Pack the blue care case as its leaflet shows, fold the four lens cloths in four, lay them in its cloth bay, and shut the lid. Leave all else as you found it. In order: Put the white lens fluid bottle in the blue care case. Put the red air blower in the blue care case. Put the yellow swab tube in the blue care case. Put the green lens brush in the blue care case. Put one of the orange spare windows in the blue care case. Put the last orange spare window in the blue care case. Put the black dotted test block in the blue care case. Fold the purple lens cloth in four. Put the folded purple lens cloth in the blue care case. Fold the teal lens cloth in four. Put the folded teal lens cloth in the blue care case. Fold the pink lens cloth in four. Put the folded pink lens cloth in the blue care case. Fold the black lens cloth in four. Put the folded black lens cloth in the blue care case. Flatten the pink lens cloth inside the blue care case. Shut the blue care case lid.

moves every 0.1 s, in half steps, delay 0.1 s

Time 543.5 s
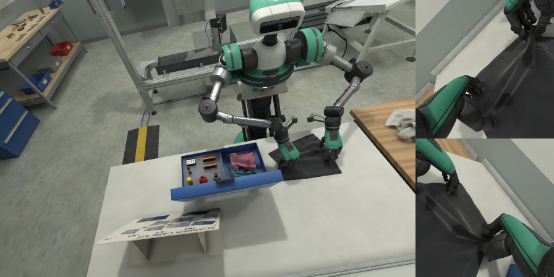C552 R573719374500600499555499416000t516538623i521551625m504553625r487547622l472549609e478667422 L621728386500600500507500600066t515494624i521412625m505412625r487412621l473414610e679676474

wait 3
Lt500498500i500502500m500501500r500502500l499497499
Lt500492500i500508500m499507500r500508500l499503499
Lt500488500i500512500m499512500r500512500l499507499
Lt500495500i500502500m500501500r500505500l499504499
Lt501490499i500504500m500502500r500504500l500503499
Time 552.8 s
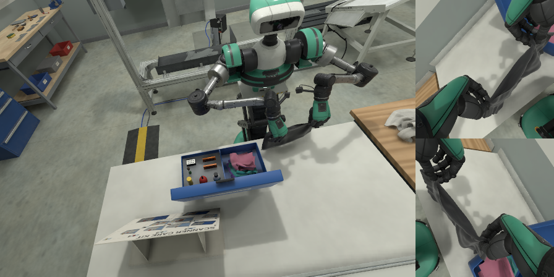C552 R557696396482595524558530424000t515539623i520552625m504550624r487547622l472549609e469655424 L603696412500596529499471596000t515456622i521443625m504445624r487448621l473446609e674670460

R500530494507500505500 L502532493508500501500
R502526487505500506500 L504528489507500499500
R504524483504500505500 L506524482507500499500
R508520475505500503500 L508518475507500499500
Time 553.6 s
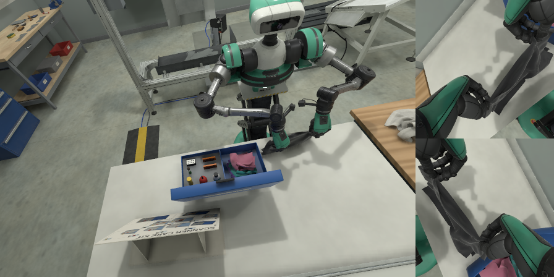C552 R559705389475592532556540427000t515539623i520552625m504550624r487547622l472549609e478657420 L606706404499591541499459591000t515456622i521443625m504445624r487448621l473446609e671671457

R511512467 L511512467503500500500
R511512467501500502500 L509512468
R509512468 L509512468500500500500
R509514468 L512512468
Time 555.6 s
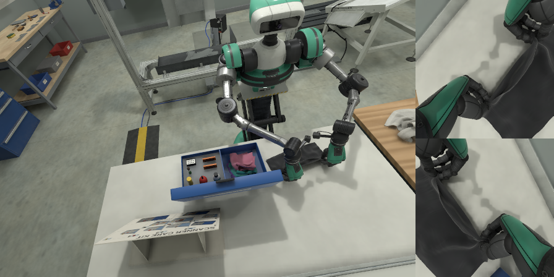C552 R569724360474591534555543428000t515539623i521552625m504550624r487547622l472549609e503662415 L616724375499591542499458591000t515456622i521443625m504445624r487448621l473446609e661675448

hold
R498500501t501511496
hold
hold
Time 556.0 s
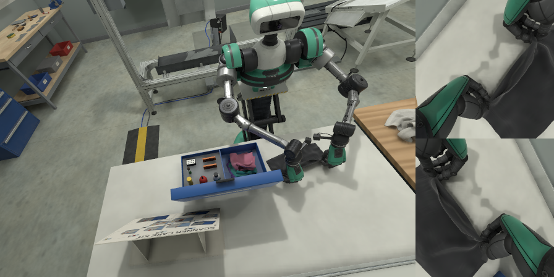C552 R569724359474591534555542428000t515539623i521552625m504550624r487547622l472549609e504662415 L616725374499591542499458591000t515456622i521444625m504445624r487448621l473446609e660675448

hold
R502498499499500498500t501508497i500494498m500501500r500503500l499502500 L500500500497500500500t501495498i499505498m500499500r500498501l499498500
R502498499495500497500t500496500i500506500m500511501r500511501l498510501 L500500497494500500500t500507501i500495500m500491501r500491501l498489501
R503498500493500495500t500483501i500518501m500518501r498527502l499522501 L499500496493500501500t500521502i500484501m500483501r500479501l499483501
R503498500493500495500t500478502i500521501m500520501r499528501l501523500 L499498496493500501500t500526502i500481501m500486501r500483500l500481500
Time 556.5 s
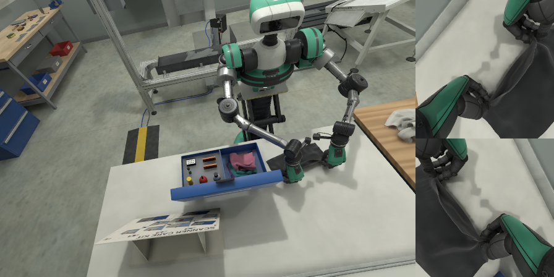C552 R569724359476592531556540427002t515538623i521555625m504556625r487554623l471555610e502663415 L616725374499592540499460592004t515459623i521441625m504439625r487442622l471440610e661675449

R504500499493500495500i500517500r501517499 L499498498492500499500m500488500r500490499
R503500497493500495500i500509499m500510500r502506498l501508499 L500498497492500499500r500492499l501491499
R503500500495500494500l501505499 L497500497493500501500
R503498500495500494500i500503500 L499498496493500501500r500496500
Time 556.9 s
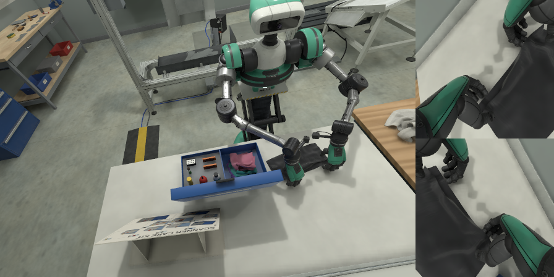C552 R570724358479594527557535426042t515518625i521575625m504575625r488577622l472576610e500663416 L616725373500594535499465594043t515482624i521424626m504425625r487425622l472422609e662676450

R502500499495500497500 L499498496492500499500
R502500499495500497500l500501500 L499498496492500499500
R504500499493500495500 L500500497493500501500
R504498499493500495500 L500500497493500501500
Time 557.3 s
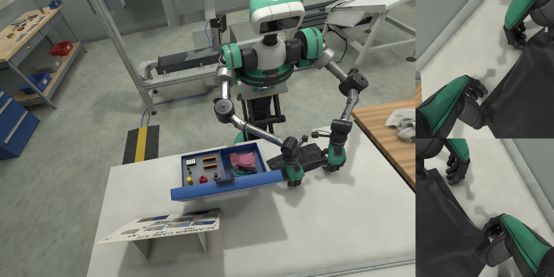C552 R571724358482595524558530424044t515517625i521576625m504577625r488577622l472579609e497664416 L615725372499596529499471596044t515483624i521424626m504424625r487423622l473421609e663676451

R503498500493500495500 L499500496492500499500
R502500499493500495500 L497498497492500499500
R502500496493500495500 L499498496492500499500
R502500496493500495500 L502498496493500501500
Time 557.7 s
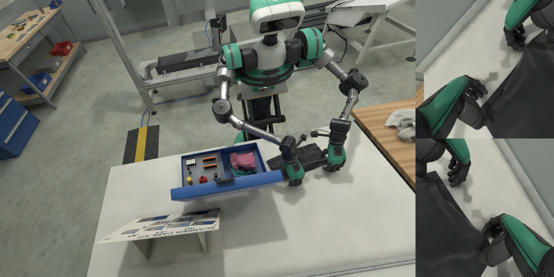C552 R572724357485597519559524423044t515517625i521577625m504577625r488577622l472579609e495664416 L615725371500597524499476597044t515483624i521424626m504424625r487423622l473421609e664677453

R502500496495500494500 L503500495493500501500
R502500496495500494500 L503500495492500499500e508496503
R502500493493500495500 L502500496492500499500
R500500494495500497500 L502500496493500501500
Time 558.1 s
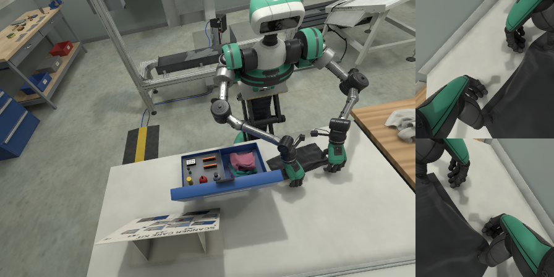C552 R572724356489598515560519422044t515517625i521577625m504577625r488577622l472579609e493665417 L616725369500598519499481598044t515483624i521424626m504424625r487423622l473421609e666676454

R502500496495500497500 L502500496493500501500
R502500496493500495500 L503500495492500499500
R500500494493500495500 L503500495492500499500
R500500494493500495500 L503500495493500501500
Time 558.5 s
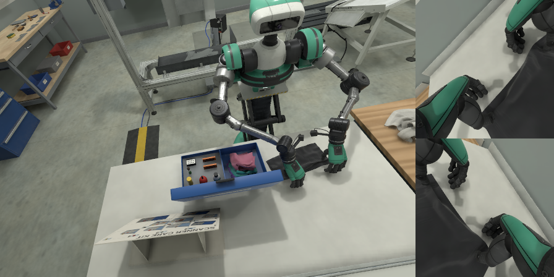C552 R573725355492599511560513421044t515517625i521577625m504577625r488577622l472579609e492666417 L616725368500599513499487599044t515483624i521424626m504424625r487423622l473421609e667677455

R500500494493500495500 L500500494493500501500
R503500495493498495500 L500500494492500499500
R502500493493500495500 L500500494492500499500
R502500493493500495500 L503500495492500499500
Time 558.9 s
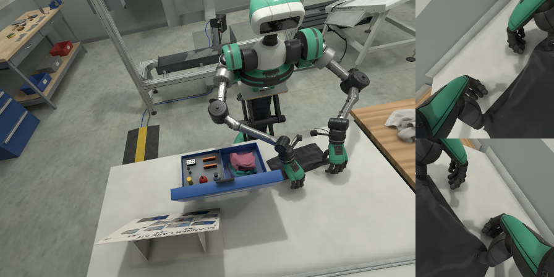C552 R573725353495600506561508421044t515517625i521577625m504577625r488577622l472579609e491667418 L617725367500600508499492600044t515483624i521424626m504424625r487423622l473421609e667677456

R501500492493500495500 L505498490493500501500
R502498490495500494500 L505498490493500501500
R504498489495500494500 L505498488492500499500
R504498489493500495500 L504500489492500499500
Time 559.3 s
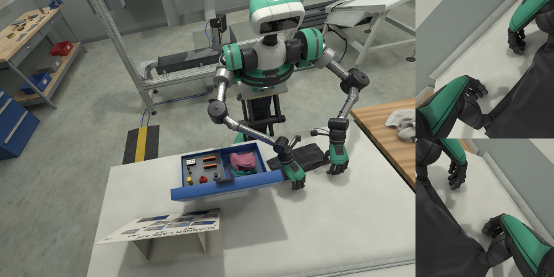C552 R574725351499600502561502421044t515517625i521577625m504577625r488577622l472579609e490667418 L618725365500600502499498600044t515483624i521424626m504424625r487423622l473421609e668678457

R504498489493500495500 L504498489493500501500
R502498487495500497500 L506498489493500501500
R504498486495500497500 L505498488492500499500
R505498488493500495500 L504498489492500499500
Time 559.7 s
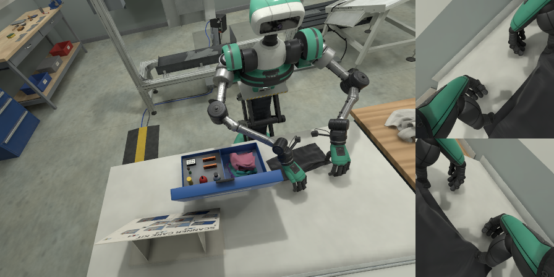C552 R575724349502600498561497421044t515517625i521577625m504577625r488577622l472579609e490668419 L619725362500600497500503600044t515483624i521424626m504424625r487423622l473421609e668678458

R504496489493500495500 L504496489492500499500
R502494490493500495500 L504492489493500501500
R502488490 L502488490
R503484492 L503484492
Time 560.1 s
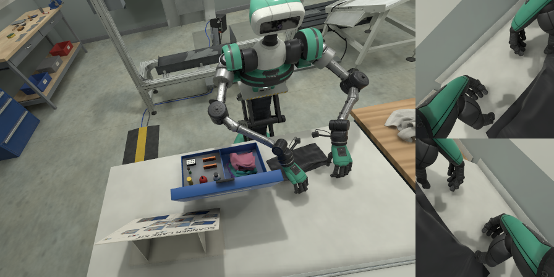C552 R576724346505600493561492421044t515517625i521577625m504577625r488577622l472579609e490668419 L619724359500600492500508600044t515483624i521424626m504424625r487423622l473421609e668678458

R503480492 L503482492
R503480492 L503480492
R502480493 L502480493
R502480493 L502480493
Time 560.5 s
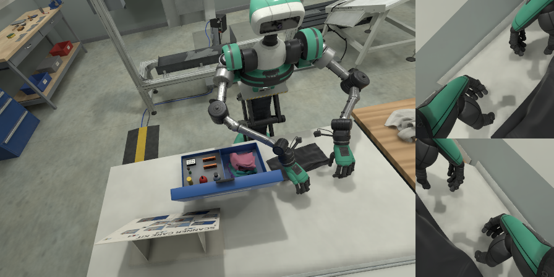C552 R576720344505600493561491421044t515517625i521577625m504577625r488577622l472579609e491667418 L620720358499600492500508600044t515483624i521424626m504424625r487423622l473421609e668677457

hold
R502494499 L502494499
hold
hold
hold
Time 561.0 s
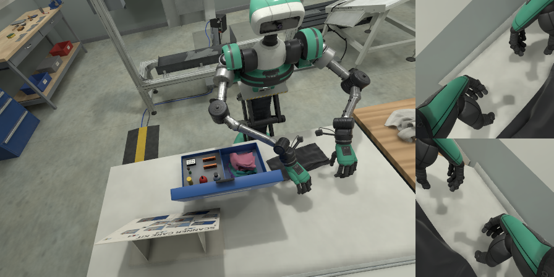C552 R577718344505600493561491421044t515517625i521577625m504577625r488577622l472579609e491666418 L620718357499600492500508600044t515483624i521424626m504424625r487423622l473421609e668677456

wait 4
R500494506500504500500t500495500i500505500m500505500r500505500l500505500 L503496503
R501490510501510502500t500490500i500510500m500510500r500510500l500509500 L508494506502502499500
R503488516503518500500 L512492511502504499500
R504486520503522500500 L516490513502506499500
R504482526504526502500i500501500l500501500 L520488514503508500500
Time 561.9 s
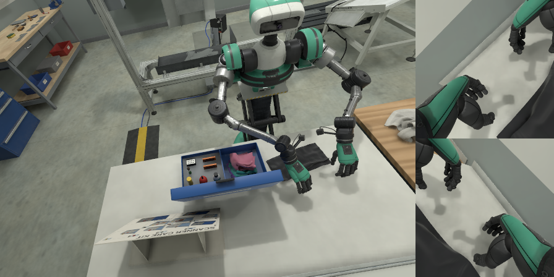C552 R577716346505600494554493416062t515509625i521586625m504586625r488586622l472588609e491665417 L622717358500600492501508600044t515483624i521424626m504424625r487423622l473421609e670675458

R504480526504528502500l500501500 L523486517503508500500
R505480527504530502500 L523484517503508500500
R505480527504530502500 L523486517503508500500
R505478527505530503500 L524486516504510499500
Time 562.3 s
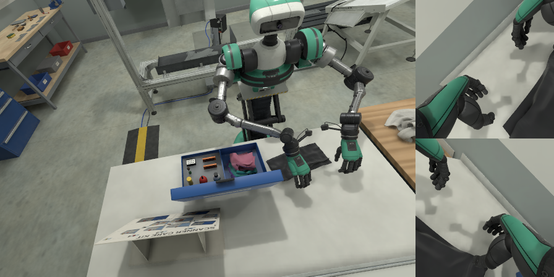C552 R577712351503600496536496407064t515507625i521586625m504586625r488587622l472589609e492664417 L627715362500600494507506600044t515483624i521424626m504424625r487423622l473421609e674673461

R505480527505530503500 L524486516504510499500
R505482527504530502500 L524484516503508500500e520480517
R505488527504530502500 L523486517503508500500
R507492523501530502500 L523486517503508500500
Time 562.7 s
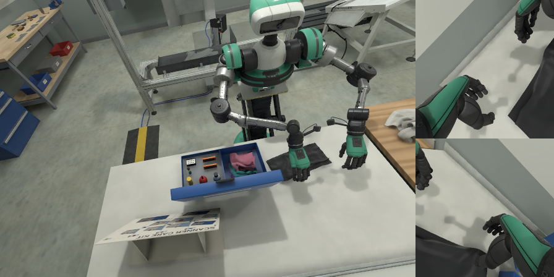C552 R578709357501600499515499401064t515507625i521586625m504586625r488587622l472589609e495663416 L631712365499600496513504599044t515483624i521424626m504424625r487423622l473421609e677670465

R507496520501530502500 L523486517504508499500
R509500519501530502500 L524486519504508499500
R507502520500530500500 L523488520503510500500
R507502520500530500500 L521490521503510500500
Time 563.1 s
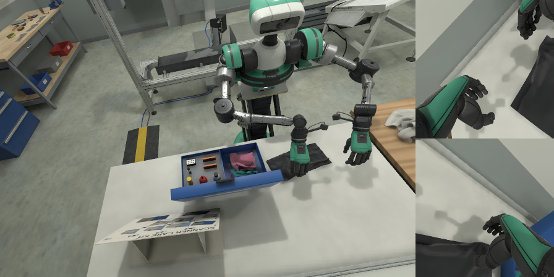C552 R579708361500600500493500400064t515507625i521586625m504586625r488587622l472589609e500663415 L636709369500600499519501598044t515483624i521424626m504424625r487423622l473421609e680667469

R507502520500530500500 L520492523503508500500
R509502519500530500500 L520492523502508499500
R509504519500530500500e531488497 L520494523500510500500
R509502519500530500500e530476495 L518494524500510500500
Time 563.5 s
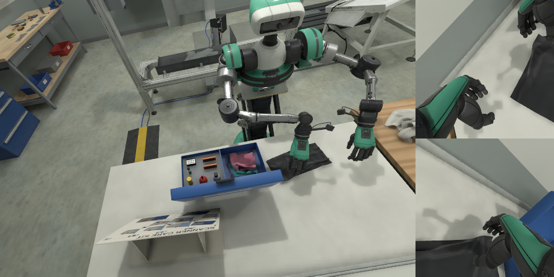C552 R581709365501600500472500404064t515507625i521586625m504586625r488587622l472589609e506663415 L640707373500600500525500597044t515483624i521424626m504424625r487423622l473421609e683665473

R509500519500530500500e532472494 L519496526500510500500
R507502520501530502500e533478495 L518496527500510500500
R506502519501530502500e531478497 L516498528500510500500
R509500519500530500500e533478498 L516496528500510500500
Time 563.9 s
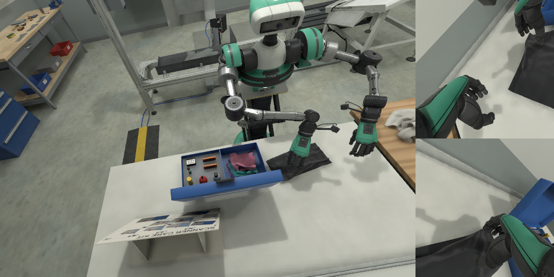C552 R582710369500600500452500412064t515507625i521586625m504586625r488587622l472589609e512658414 L644707379500600500532500595044t515483624i521424626m504424625r487423622l473421609e686662479

R509500519500530500500e533480501 L516498528503510500500
R509500519500530500500e533480501 L518496527501510502500
R507504518500530500500e534480503 L517496525500510500500
R507508518500530500500e534484503 L516498528500510500500
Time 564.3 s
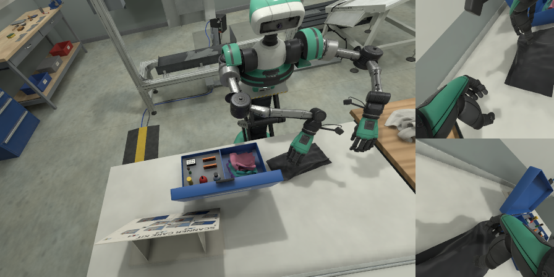C552 R584710373500600500434500425064t515507625i521586625m504586625r488587622l472589609e519654414 L647706384500600500539500592044t515483624i521424626m504424625r487423622l473421609e688659485

R509510516500530500500e534486505 L516496528500510500500
R507520515500530500500e535494507 L516498528500510500500
R508524512500530500500e535504510 L518496527500510500500
R508528512500530500500 L515498527501510502500
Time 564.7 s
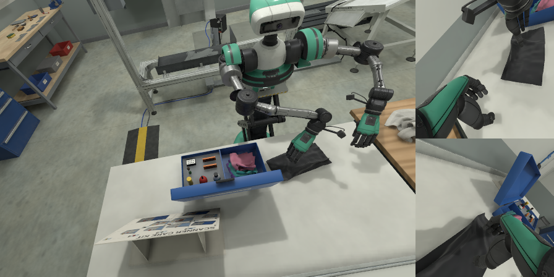C552 R586713376500600500420500440064t515507625i521586625m504586625r488587622l472589609e526653416 L651705390500600499546501589044t515483624i521424626m504424625r487423622l473421609e690655491

R508528512500528500500 L515498524500510500500
R506524510500526500500 L514498522500508500500
R505522509500522500500 L513498521502508499500
R504518507500518500500 L510498518503506500500
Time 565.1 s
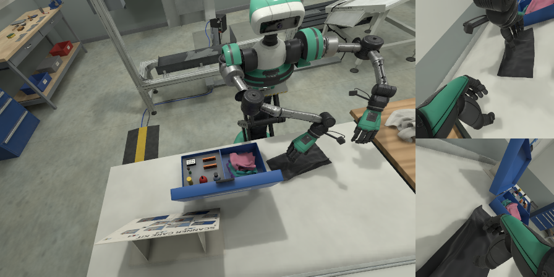C552 R587719378500600500410500457064t515507625i521586625m504586625r488587622l472589609e532657418 L654705395500600500551500586044t515483624i521424626m504424625r487423622l473421609e690652495

R504514505500516500500 L509498513500506500500
R504510505500512500500 L508498512
R503508503499508498500 L505498509500502500500
hold
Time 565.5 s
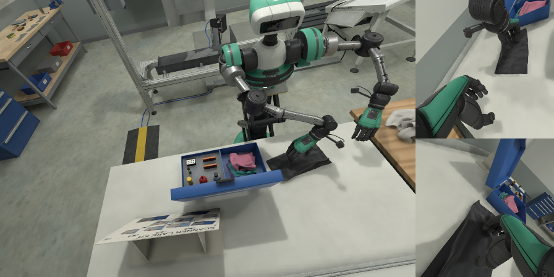C552 R588722379500600500406500467064t515507625i521586625m504586625r488587622l472589609e535658419 L655705398500600500554500584044t515483624i521424626m504424625r487423622l473421609e691650498

R500502500500502500500
hold
hold
hold
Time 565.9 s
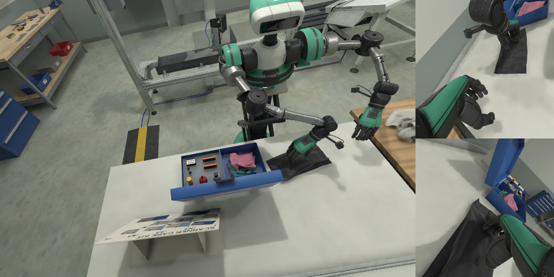C552 R588722379500600500405500468064t515507625i521586625m504586625r488587622l472589609e536659420 L656705398500600500554500584044t515483624i521424626m504424625r487423622l473421609e691650498

R498504501
R497508500
R497512500
R499512498
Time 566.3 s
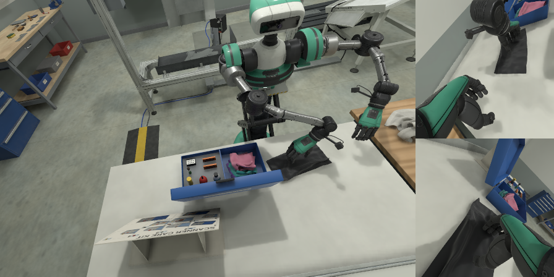C552 R588724379500600500405500468064t515507625i521586625m504586625r488587622l472589609e535659420 L656705398500600500554500584044t515483624i521424626m504424625r487423622l473421609e691650497

R499512498
R500512500
R500510500
R500508500
